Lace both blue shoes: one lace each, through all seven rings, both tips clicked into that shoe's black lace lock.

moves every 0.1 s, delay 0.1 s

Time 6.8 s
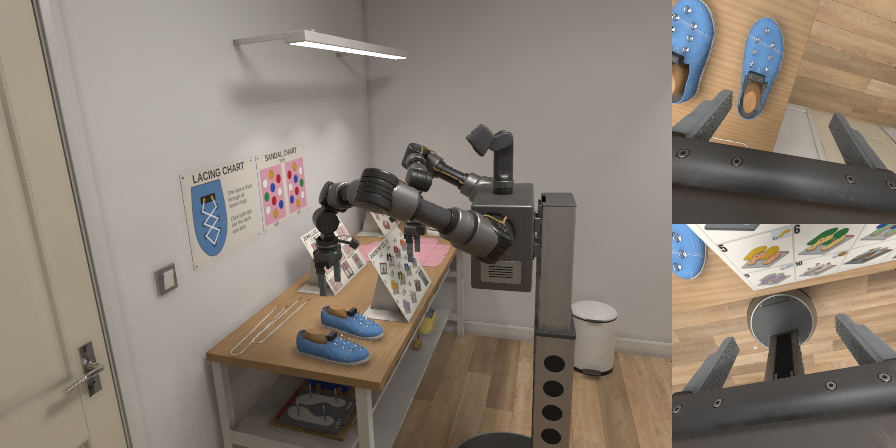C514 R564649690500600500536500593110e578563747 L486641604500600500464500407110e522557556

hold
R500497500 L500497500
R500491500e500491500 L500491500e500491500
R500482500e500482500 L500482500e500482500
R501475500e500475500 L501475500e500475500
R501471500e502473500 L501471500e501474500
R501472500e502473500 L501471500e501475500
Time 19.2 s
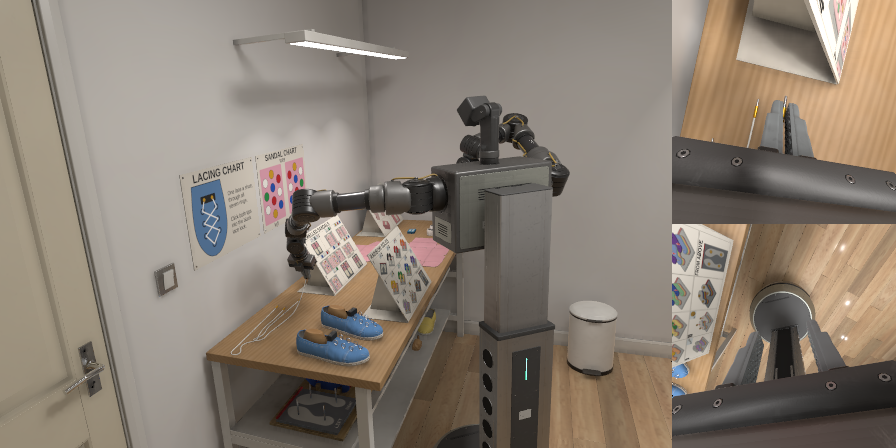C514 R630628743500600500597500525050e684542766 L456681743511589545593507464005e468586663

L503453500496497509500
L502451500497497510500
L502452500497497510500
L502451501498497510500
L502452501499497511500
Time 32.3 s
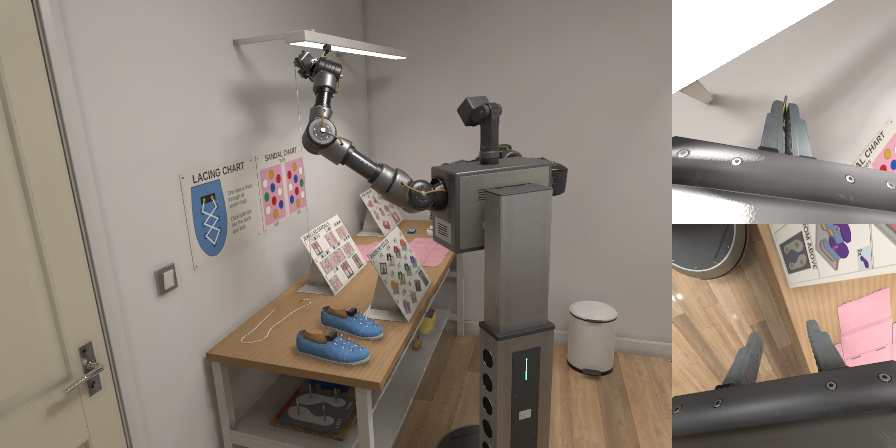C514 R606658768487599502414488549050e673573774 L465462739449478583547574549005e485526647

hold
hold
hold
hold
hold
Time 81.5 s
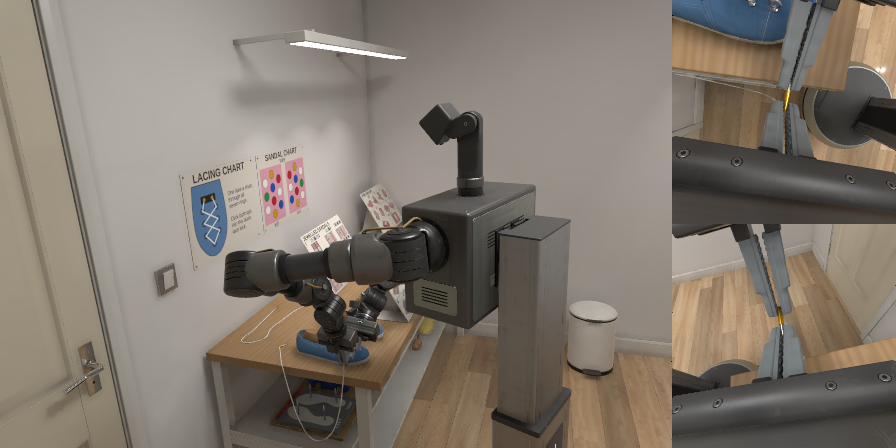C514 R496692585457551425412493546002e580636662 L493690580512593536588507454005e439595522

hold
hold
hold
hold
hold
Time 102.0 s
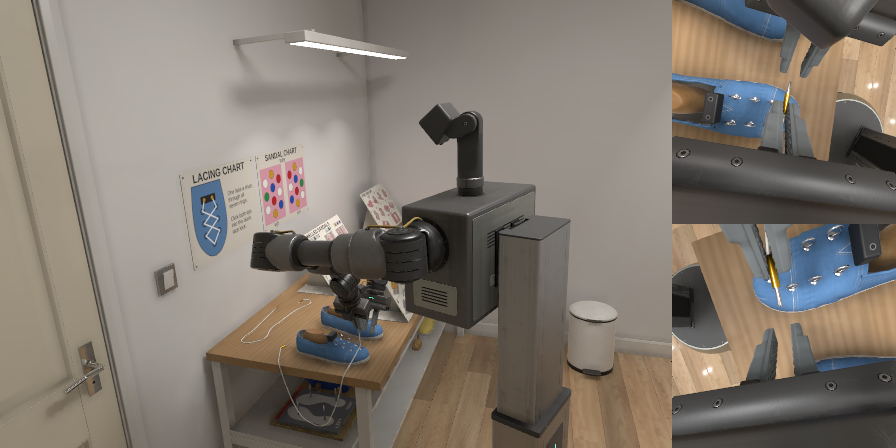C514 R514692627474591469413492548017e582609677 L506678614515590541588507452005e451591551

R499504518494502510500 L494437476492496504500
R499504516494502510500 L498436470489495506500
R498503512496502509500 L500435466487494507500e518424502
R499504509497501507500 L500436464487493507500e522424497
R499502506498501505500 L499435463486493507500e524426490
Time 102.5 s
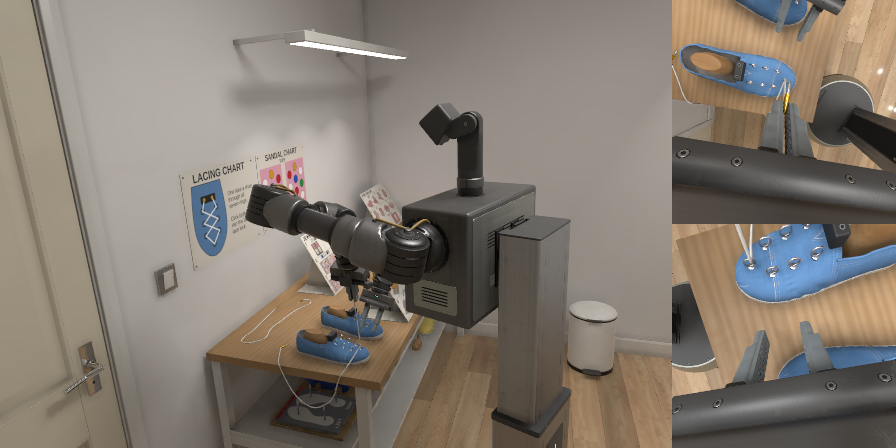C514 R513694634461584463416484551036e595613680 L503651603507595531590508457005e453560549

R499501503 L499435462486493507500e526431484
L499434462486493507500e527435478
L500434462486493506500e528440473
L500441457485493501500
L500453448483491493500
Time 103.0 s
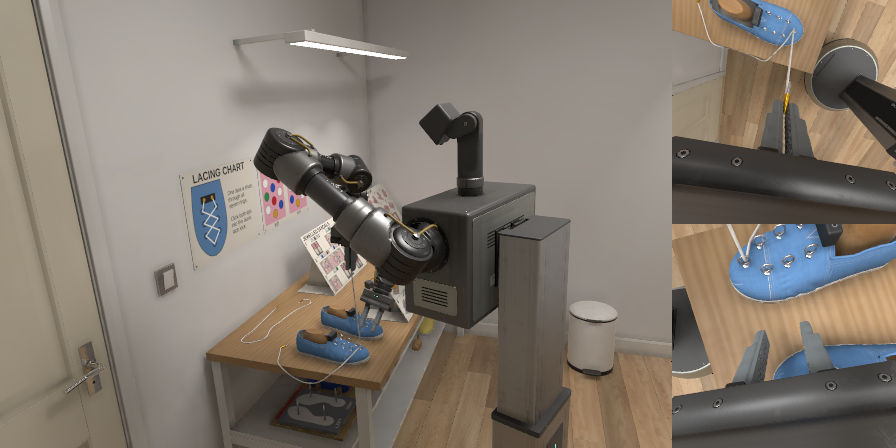C514 R513694636457582461417481552036e598614681 L503616583492599508594510467005e465527540

L499474441481490482500
L498498440482490472500
L498519442484490467500
L498533446485491467500e453562449
L499545453485492474500e464560465
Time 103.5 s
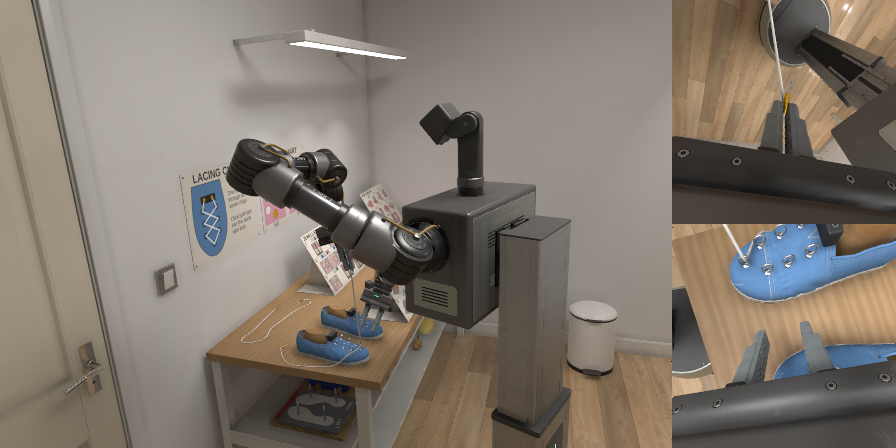C514 R513694635457582462417481552036e598614681 L502612556528594482594469484005e453531515

L501555465487495484500e476552489
L502563478490499497500
L501567489492502506500
L499568495494504512500
L498569497495504513500e501539551
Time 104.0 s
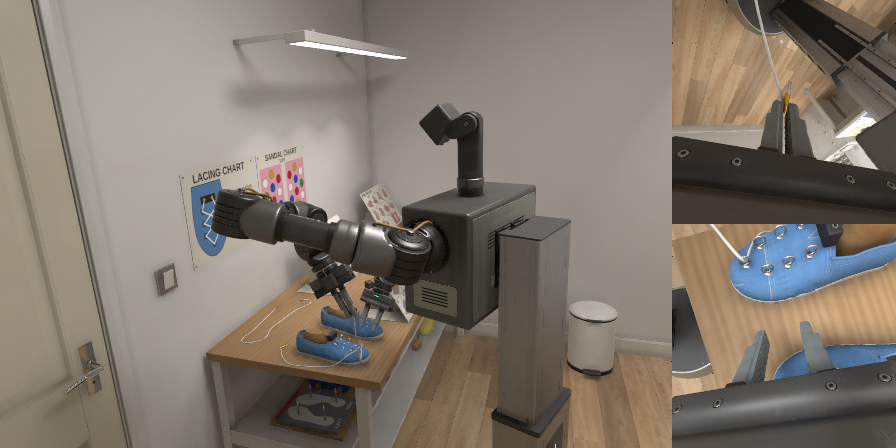C514 R513694635457582462417481552036e598615681 L502640543542584467589454496005e441556513

L497570500500504513500e503543544
L495570506508503512500e502544529
L493568516519503510500
L490564526529504508500
L489556537532503508500
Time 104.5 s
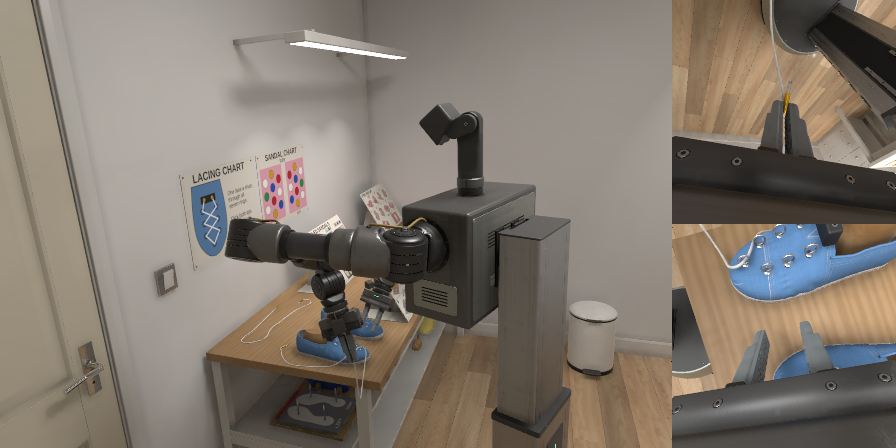C514 R513694636457582461417481552036e598614681 L500674546524594475595472486005e441577531

L491546548530500510500
L496532557521496512500
L502516561510493513500
L506505564502491514500e533496577
L508500564499489515500
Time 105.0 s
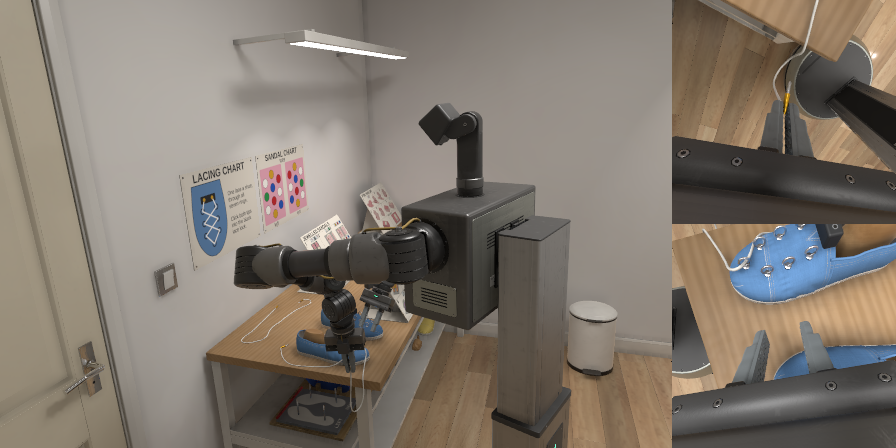C514 R513694635457582462417481552036e598614681 L498692570507599508598494483005e444595535

L508499562498489515500
L508500559497489514500
L506499554497491512500
L506500547498494508500
L505500538
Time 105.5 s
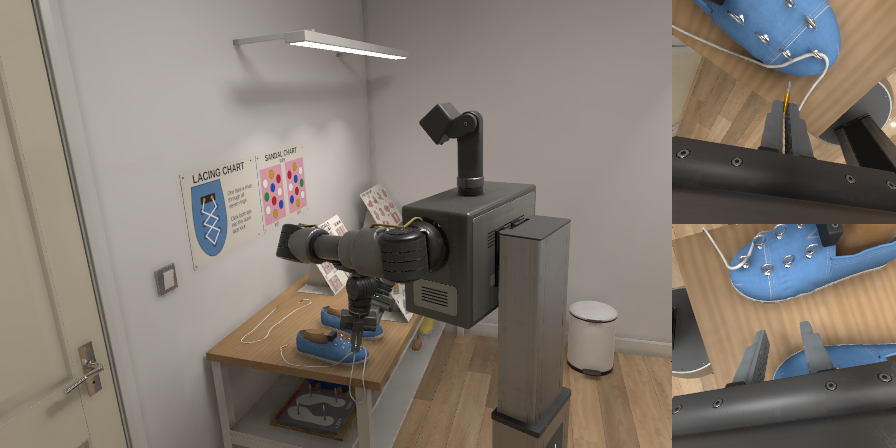C514 R513694635457582461417481552036e598614681 L502692598484599503599516500005e467592569

L504501529
L502500519501500500500
hold
hold
hold
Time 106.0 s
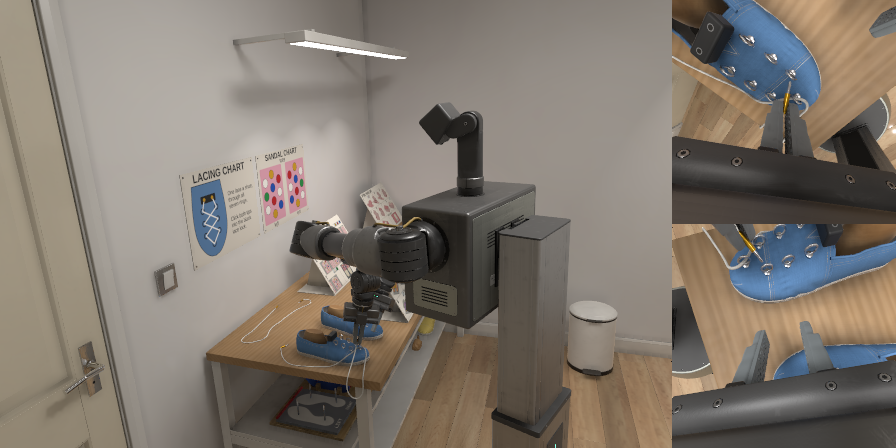C514 R513694636457582461417481552036e598614681 L504692609482598503598518501005e475593576

L500500500
hold
hold
hold
hold
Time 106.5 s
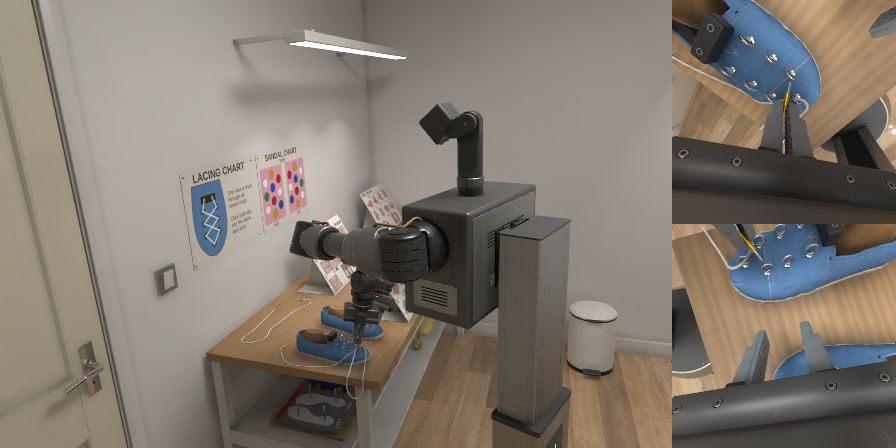C514 R513694636457582461417481552036e598614681 L504692609482598503598518501005e475593576

hold
hold
hold
hold
hold
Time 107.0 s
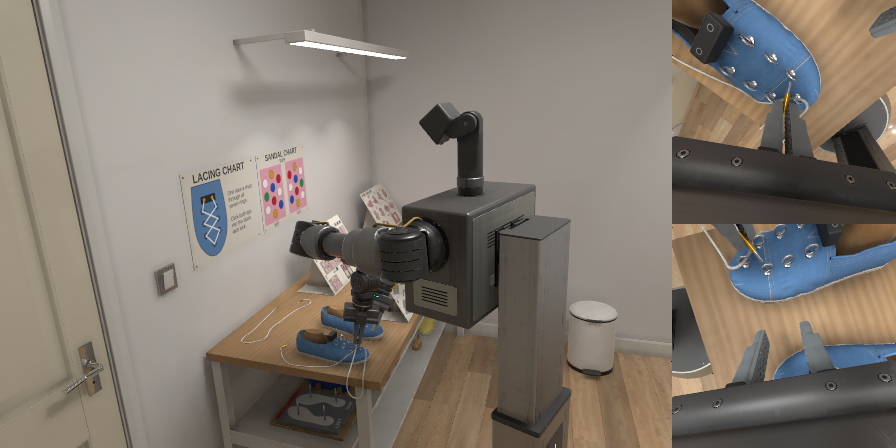C514 R513694636457582461417481552036e598614681 L504692609482598503598518501005e475593576

R500500499500500500473 L497503500500507500500
L495506501500514500500
R498501496 L494506503499519501500
R496501493 L495505506498519501500
R493502487 L496504508500520501500
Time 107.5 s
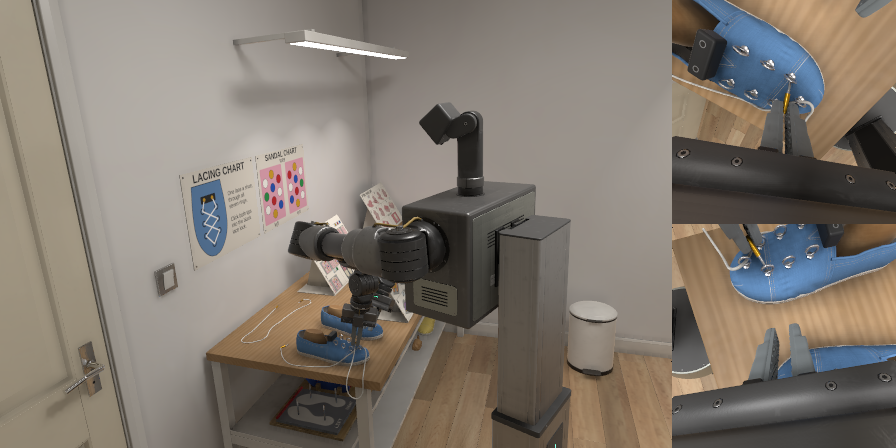C514 R512695635457582461417481552008e597615681 L502694610482598505597519483005e474593575

R491503482 L497505509504521499500
R488505475 L497505508511522496500
R485506471 L498506506515521494500e468502472
R485507474 L498504504514516494500
R488507481 L500502503510511495500
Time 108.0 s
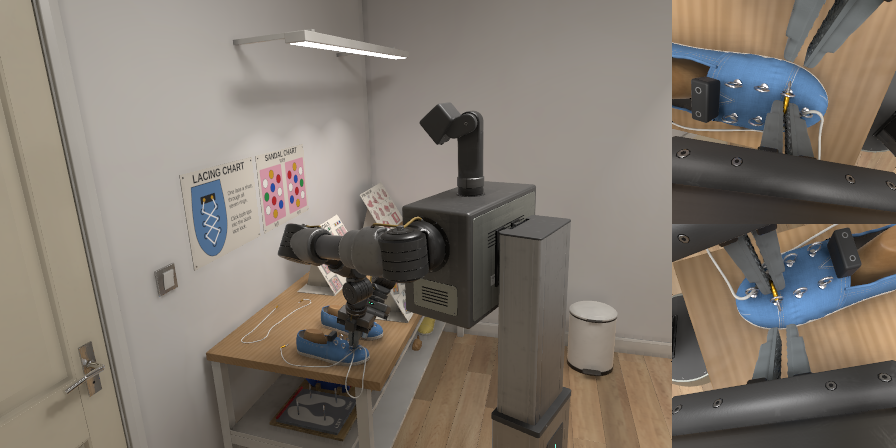C514 R507697624457582461417481552008e591618677 L501697614491597523586520453005e468593570

R494506490 L501501502505506497500
R498505496
R499503499 L501500501
R499501500499500500492
hold
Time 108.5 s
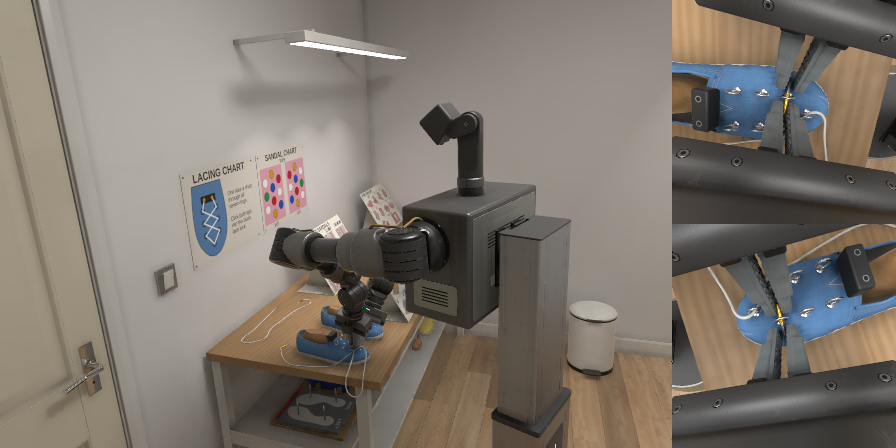C514 R504699620457582461417481552008e586621674 L501697614496595530583520448005e462594564

R500500500500500500500
hold
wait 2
L500500500500500500510
L500500500500500500505
hold
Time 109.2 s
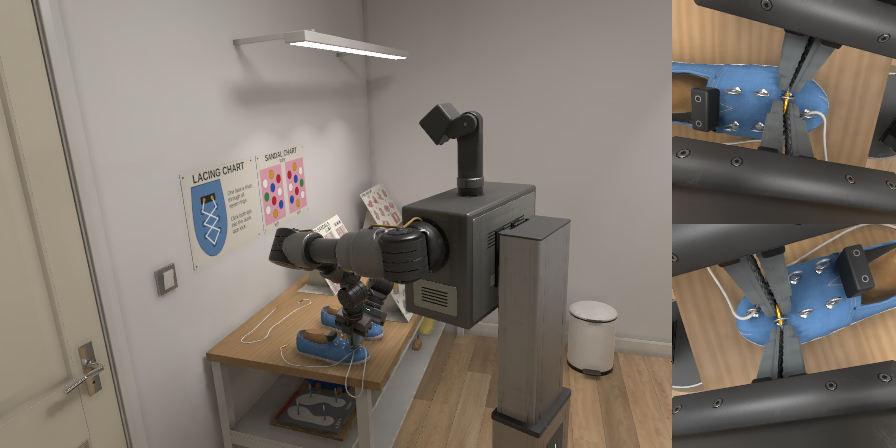C514 R504699620457581461417481552002e586621674 L501697614496595530583520448005e462594564

hold
L500500500
hold
L500498499501500499500
R500500501501500500500 L500494498503500498500
R501501503503500499500 L500490497505501497500
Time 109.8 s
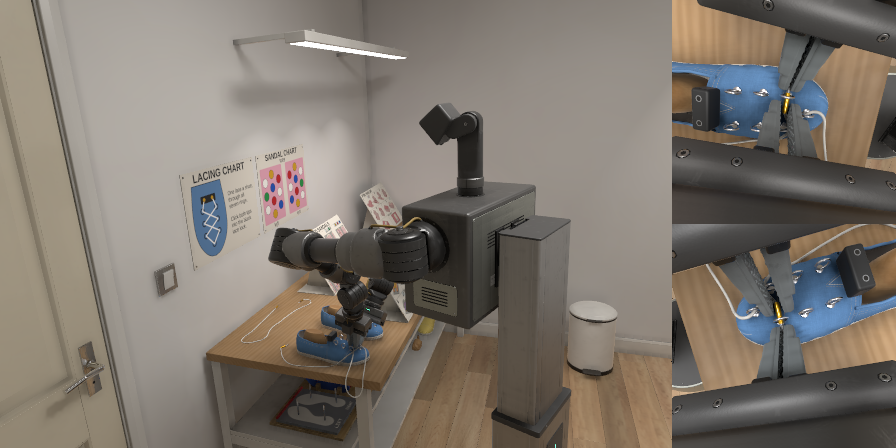C514 R504699620457582461417481552002e586621674 L501697614497595531583520448009e462594564

R503501505505499497500 L501486495507502496500
R504501507507499496500 L501486496506502496503
R505501509507499496500 L501489500504501497500
R504500509505499497500 L502493505503500498500
R503500507 L503497507
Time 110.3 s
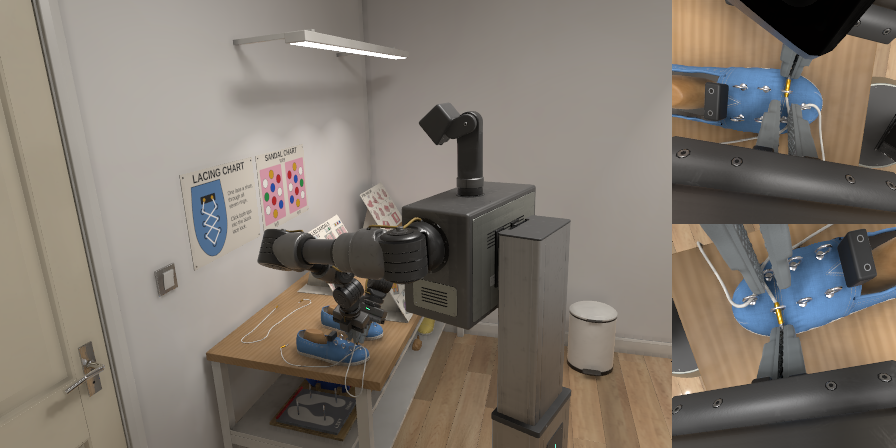C514 R506700624462587468415480549002e584619674 L501691613503592539583519448013e456592557

R502500505501500499500 L504499508501499500500
R501500504 L504500509500499500500
R500498504 L503501508
R500499504 L503501508501499499500
R501499505 L503501508
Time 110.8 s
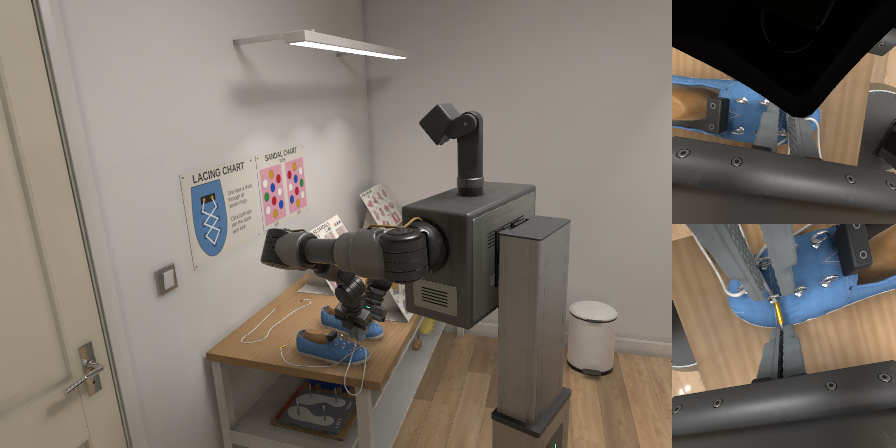C514 R507700626463588469415481549002e584617675 L503691617503592540584520449012e457592559

R502501507 L503500508
R503499507 L503501508500499500500
R503496505 L503503509
R502492502 L503507508501499500500
R501491501501500500500e498490503 L501511506
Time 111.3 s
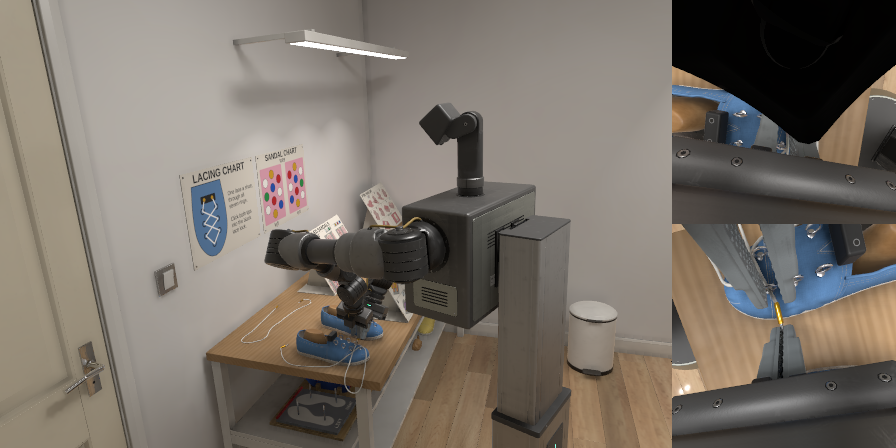C514 R508699629463588469415481549002e586617676 L504692622503591540585519451012e460594561

R501493501e499491503 L500511503
R501496500 L500507502
L500502500500500500487
hold
hold
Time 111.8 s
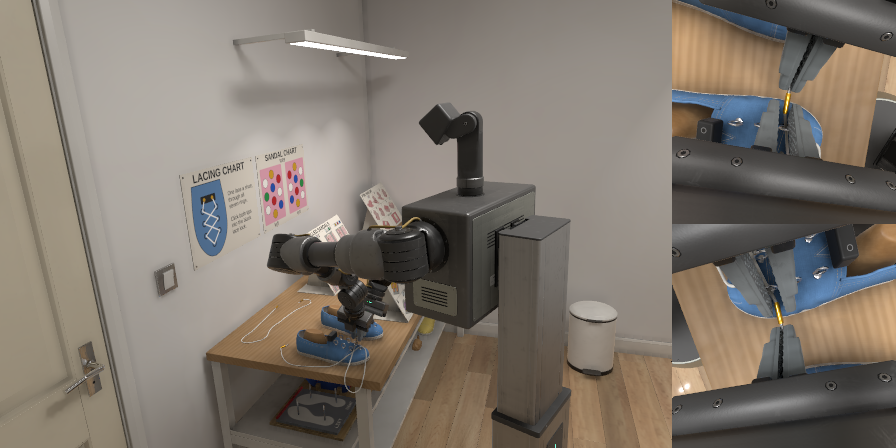C514 R508696629463588470415480549002e586614677 L504695623503591541585520451010e461597562

hold
hold
L500500500
hold
hold
R500500500500500500515
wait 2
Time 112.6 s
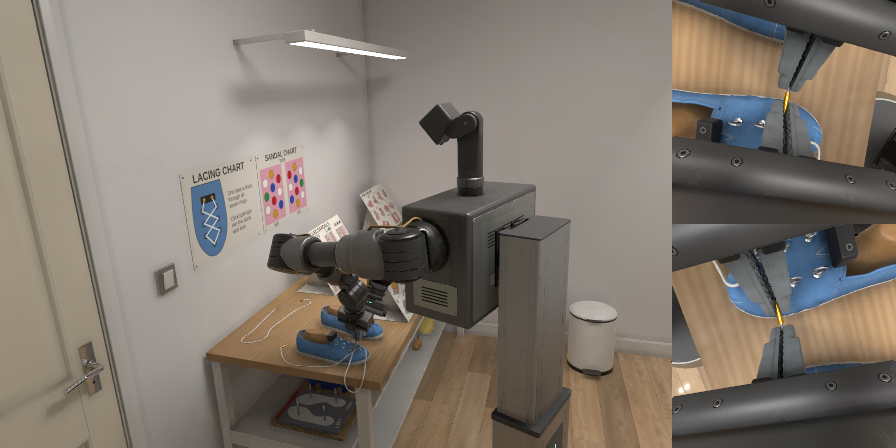C514 R508696629463588470415480549004e586614677 L504695623503591541585520451005e461597562

hold
R502496505 L500496499
R505491514499499499500 L499489497
R494487516497496498500 L499484496500500499500
R472486509495492496500 L498482495
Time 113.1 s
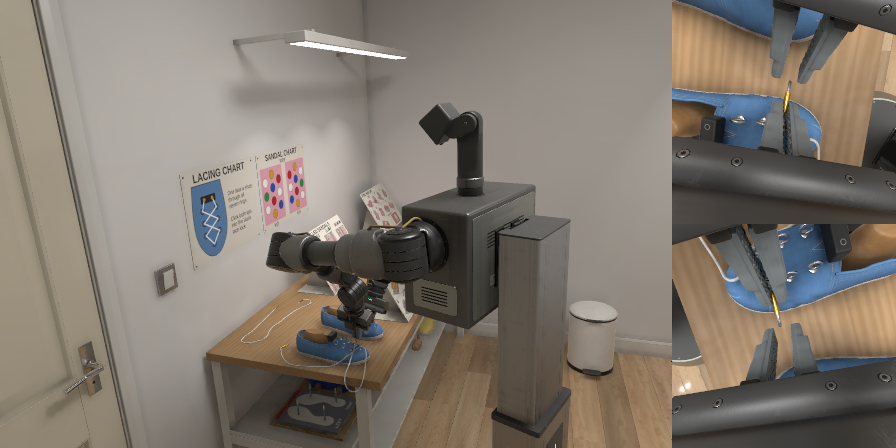C514 R509694632463588469414481548017e587613678 L504693622503591541585520451005e460596562

R451486499493488495500 L498482495
R441486494492487495500 L497481495500500499500
R444487493492488495500e431481457 L497483495
R451488494492489495500e432478448 L499484496
R457489496493490496500e434480439 L499485496
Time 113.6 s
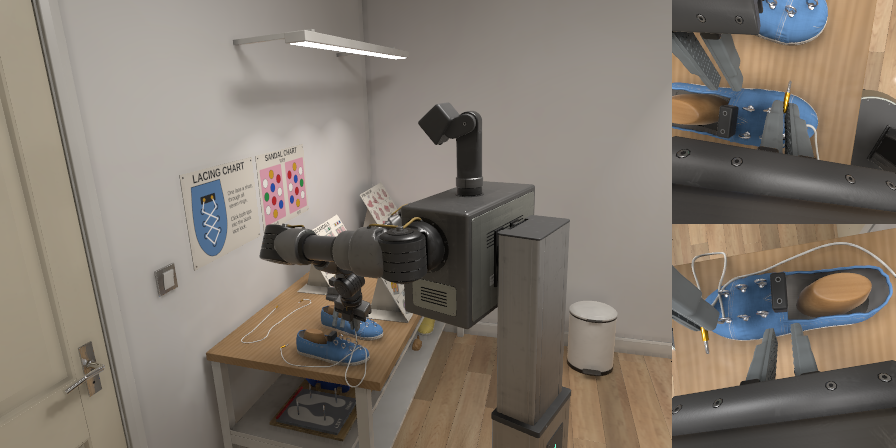C514 R486688632478585452406494533017e563605667 L503684620504591541585518451005e457589559

R460494492494492497500e441495428 L499482495499500499500
R462498486496494498500e453513423 L498476494
R473504484498496499500e473522442 L496465491500500497500e492469490
R486509489e490519470 L494454488500499497500
R498511497e500511493 L493444486500499496500
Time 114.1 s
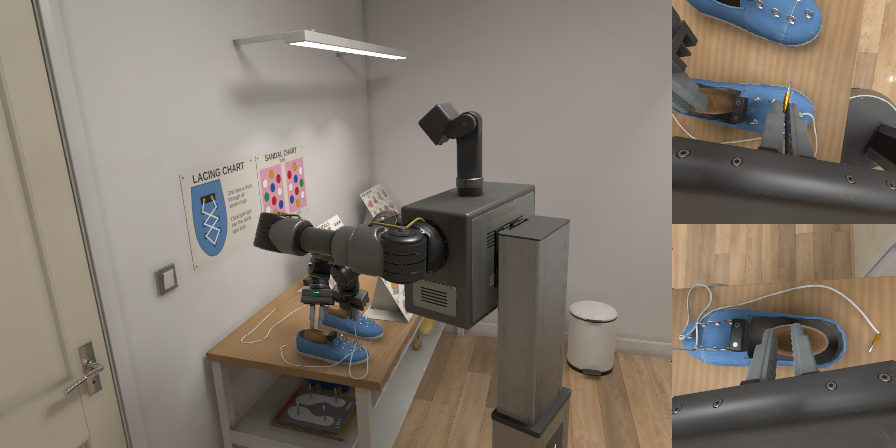C514 R469686627488582444402500521017e537605635 L502674617506591541586517451005e455580557

Re502505500 L493437486499499495500
L491434485499500494500
L489432484499499494500
L489432483499499494500
L490432484499499494500
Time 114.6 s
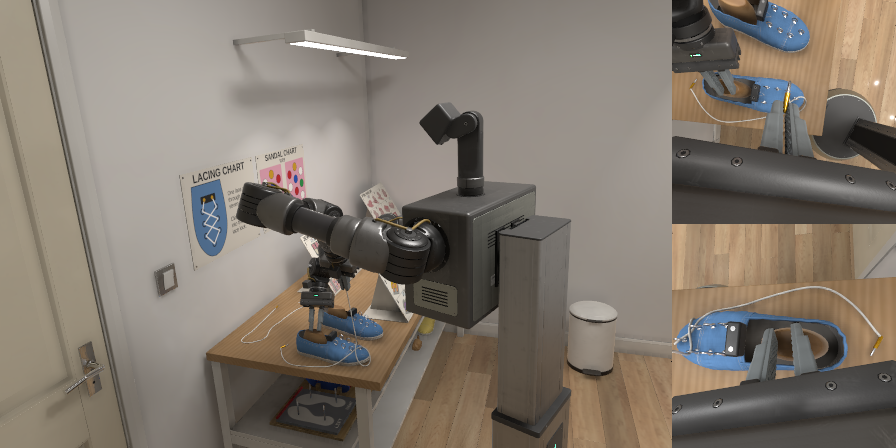C514 R468688626487581443402499521017e537607633 L498644610512591541587509453005e449557541

L491435485499500494500e500461458
L492440486499500495500
L493452489499500496500
L495468493
L497484498500500498500
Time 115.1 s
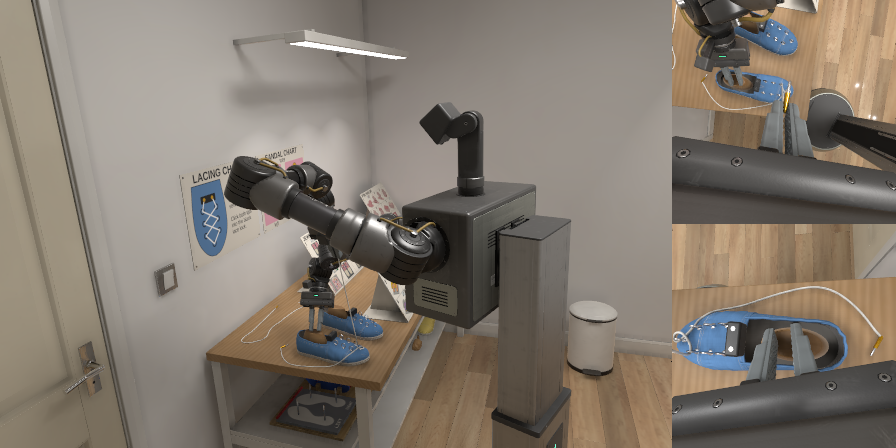C514 R469688626487582444402499521017e537607633 L493613602520590540588501453005e449540522

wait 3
L500499500
hold
hold
L500499501
hold
hold
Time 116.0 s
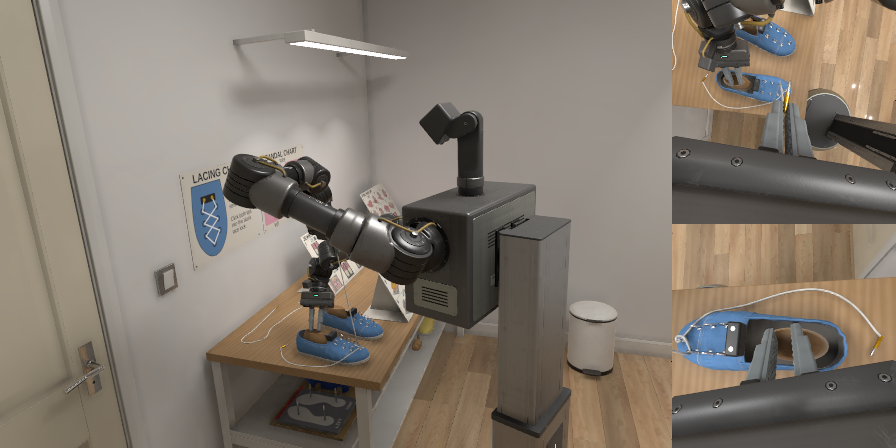C514 R469688626487581443402499521017e537607633 L493610602521589540588500453005e449539520

hold
L493506490
L485514479
L475524464
L469530456e485524452
L466536451
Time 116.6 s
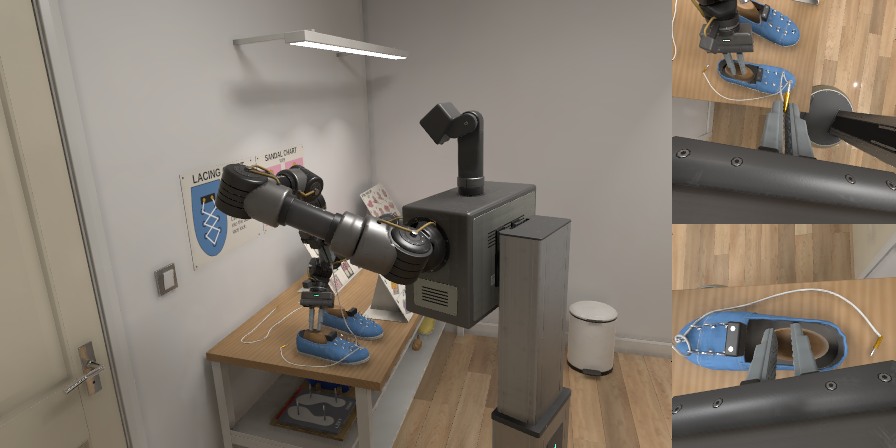C514 R469688626487581443402499521017e537607633 L486616593521589540588500453005e445543512

L467539451
L468543452
L470546455
L472550457e500536455
L475553460e503533460
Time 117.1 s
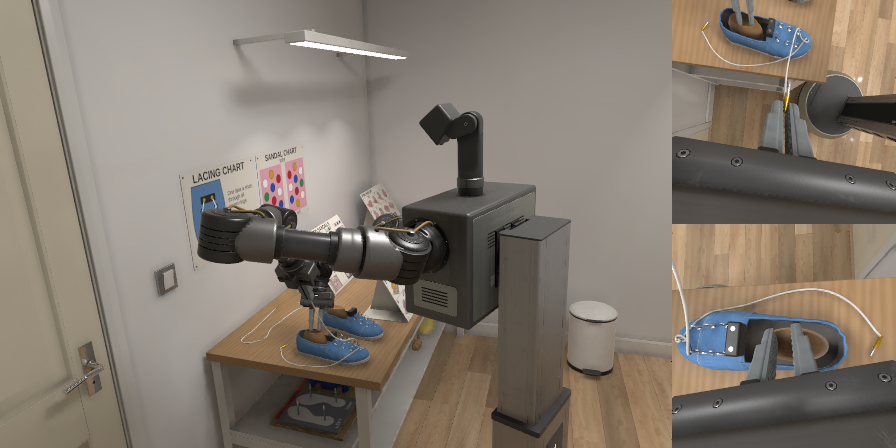C514 R468688626487581443402500521017e537607633 L470636570521589540588500453005e440560486

L477556463
L479559466
L481562470
L483564474
L486566478e502528494
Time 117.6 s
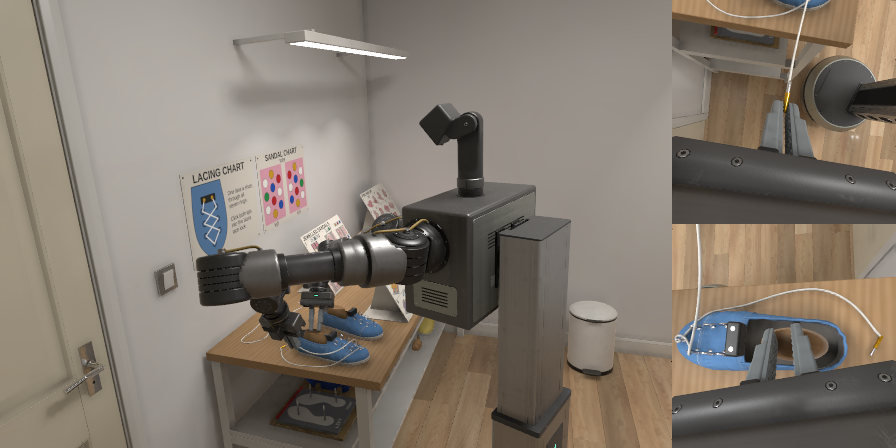C514 R468688626487582444402500521017e537607633 L460665553521589540588500453005e441577469

L489565484
L496556499
L502543518
L507524541
R502502503 L510509558
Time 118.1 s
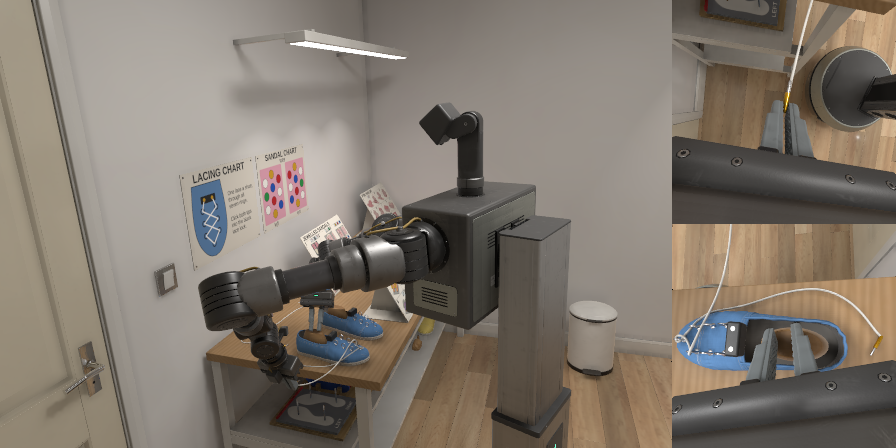C514 R468688626487582444402500521017e537607633 L457692551521589540588500453005e440590473

R504494508 L515501565502500501500e491509558
R508486513501501499519 L520501563505500500500e495511551
R515482509505503499500 L524502551509500500500e499514533
R523483501510504498500e522468549 L527503539511500499500e503518518
R528483494513504498500e529478551 L528503531512500499500e505520510
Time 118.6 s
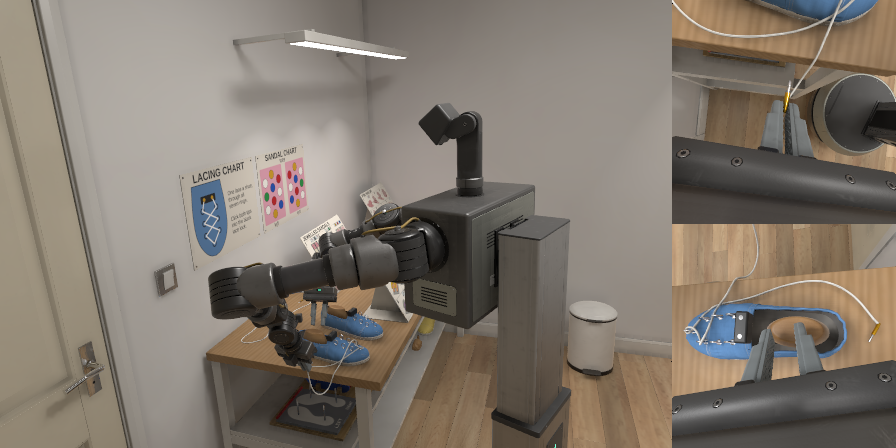C514 R472684630487584447403500524031e539601640 L466694579521586546588503453005e437597497

R532488487516505498500e530490543 L529503529514500499500e505524507
R533496481518507498500e525495532 L531504529515500499500
R533503477520509499500 L532505529515500499500
R533515476522510499500 L530505530512500500500
R530524478522510499500 L524504529509500500500
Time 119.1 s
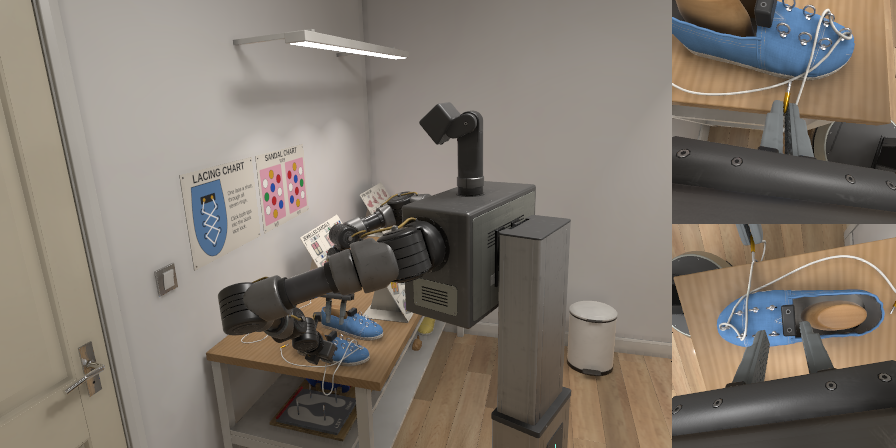C514 R487681622484596476406494535036e552594659 L481696594523574564588512455005e440608502

R522525484518508499500 L517503526
R512519492512505500500 L511503520
R505510498 L505502511
hold
hold
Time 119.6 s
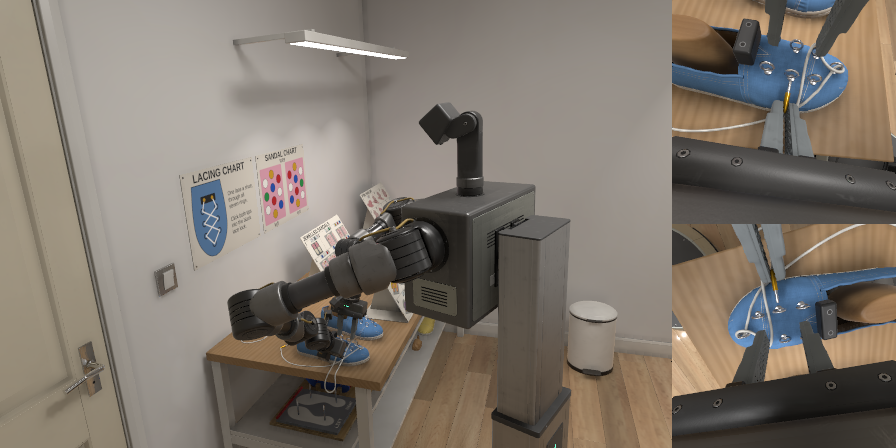C514 R495690616484599499410486541036e548598654 L487698603523570568588514455005e443616510

hold
R500500499
hold
hold
hold
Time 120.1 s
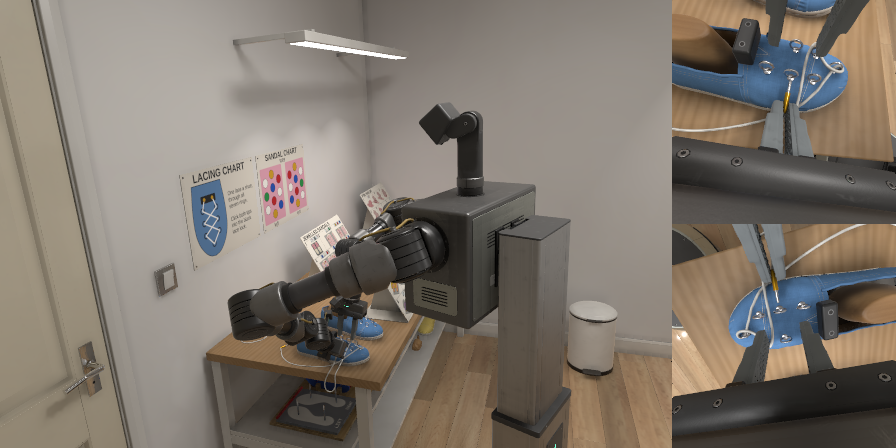C514 R495690616484599499410486541036e548599654 L487698603523570568588514455005e443616510

L500500500
R500500499
hold
hold
hold
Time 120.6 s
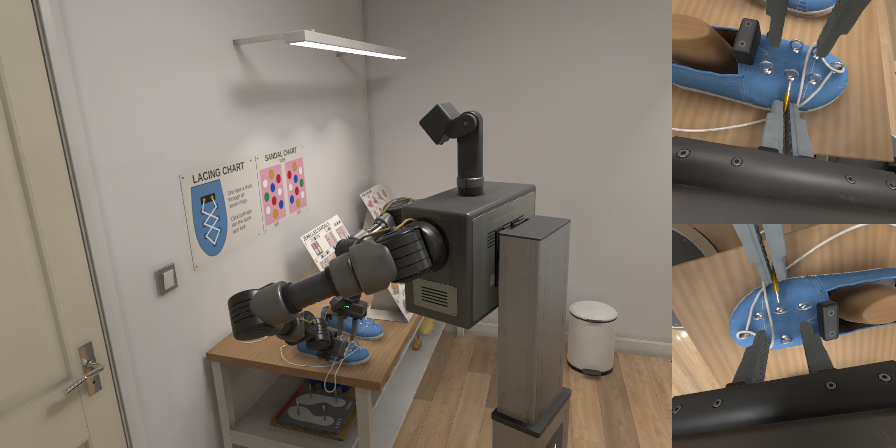C514 R495690616484599499410486541036e548599654 L487698603523570568588514455005e443616510

R500500500500500500474 L501501500
L502502503501500500500
L502503505502499499500
R500501500 L503501507
R500502500 L504499507500498500500
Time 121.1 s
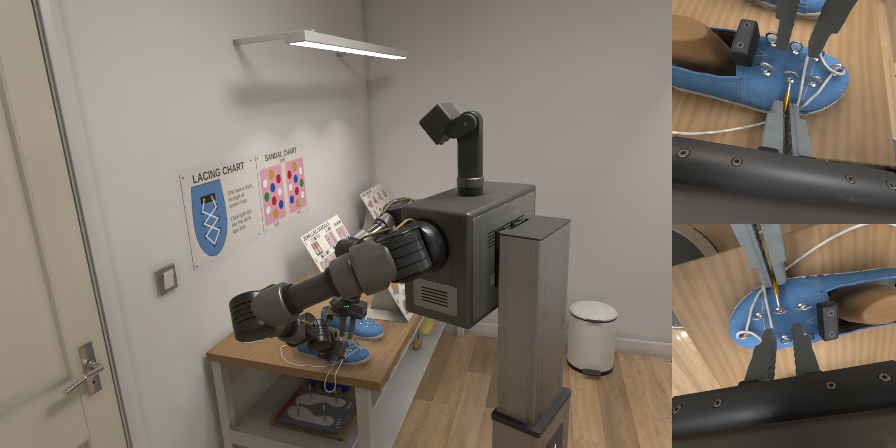C514 R495690616484599499410486541012e548599654 L488699604523569569589514456005e443617510

R500503500501500500500 L505497507499498501500
R500503499 L504497507499498501500
R499505498 L503498507498498501500
R498506498 L503498506498498501500
R498508499 L503498505
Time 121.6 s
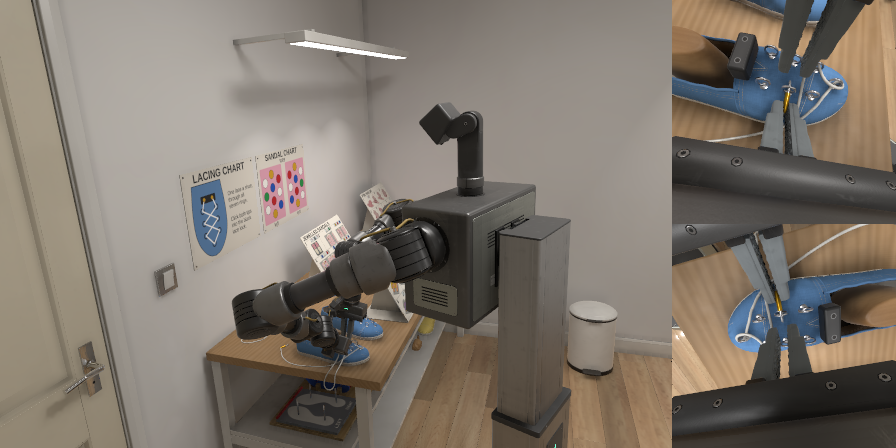C514 R495692615484599499410486541010e548600653 L490698608520570568590514459005e444618514

R498509500
R499508499 L501500501499500500500
R499506499
hold
R500502500500500500490
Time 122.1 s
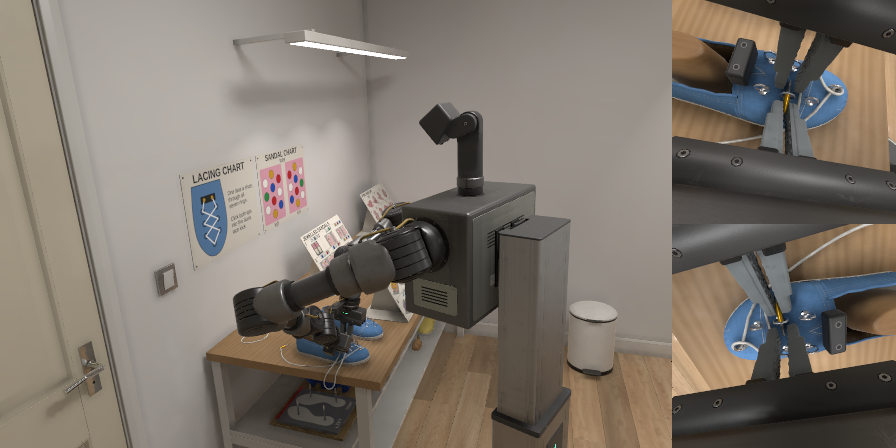C514 R494696615484599499410486541010e547602652 L490697609520571568590514459005e444617516

hold
hold
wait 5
R501499501
hold
hold
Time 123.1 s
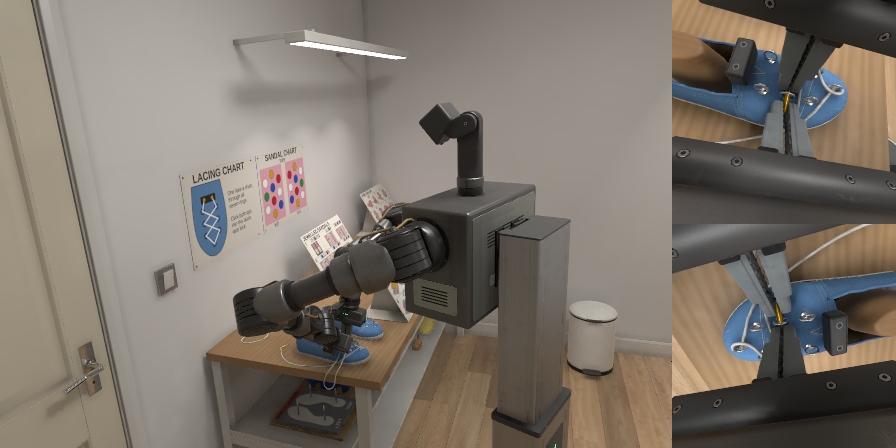C514 R494696615484599499410486541002e547603652 L490697609520571568590514459005e444617516

R500499500 L500500500
hold
hold
L500500500500500500510
L500500500500500500505
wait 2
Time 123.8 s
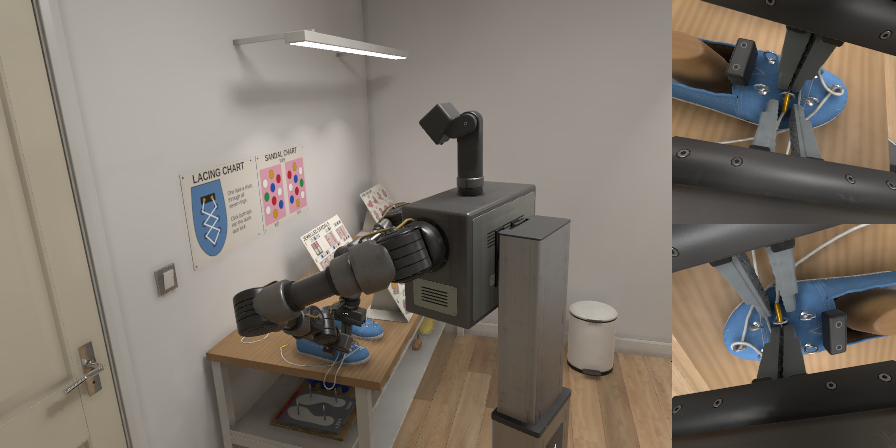C514 R494696615484599499410486541002e547602652 L490697609520571568590514459010e444617516

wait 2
R501500501501500500500 L500498498502500499500
R501500501502501499500 L499495495507501497500
R502499502506502497500 L498491491512502495500
R503497504511504494500 L497486488516503493500
R504494505515505493500e477487470 L497485488516502493503
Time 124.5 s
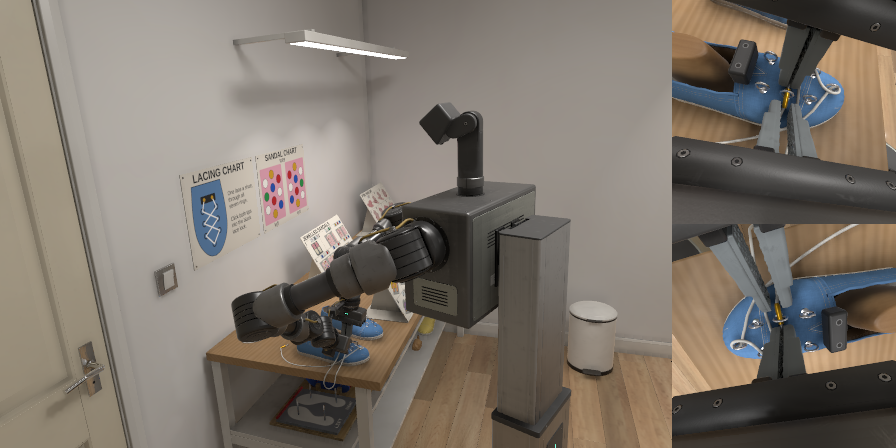C514 R494696616486599502410486542002e546602650 L490696608523565573590514459009e444619510

R505493506515506493500e476482467 L497487492511501495500e500503480
R505492507512505495500e482481475 L500491498
R505494508 L502495504499501501500
R504495507 L504499507496500502500
R503496506 L504498510494500503500
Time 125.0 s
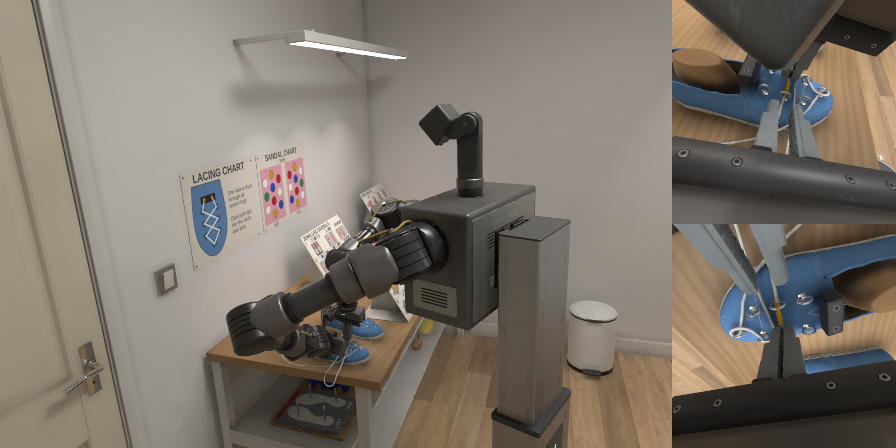C514 R496693619496597523412485546002e537595639 L489691604528552580590514459012e444620502

R503496505 L505498510492500504500
R504495506e502493506 L504496510491500504500
R504496506496499502500e509491517 L506496511490500505500
R503497506489498505500 L507496514489500505500
R503498506481497509500 L508497516487500506500
